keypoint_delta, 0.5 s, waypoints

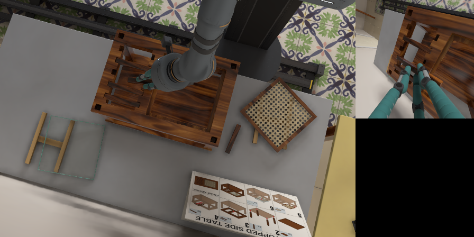R -106 1034 280, -52 85 10, 57 25 78, 21. Base. Camera 1350, 0 99 15, 100 0 0

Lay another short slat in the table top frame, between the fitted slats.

R436519528513506533493495497 B500500500
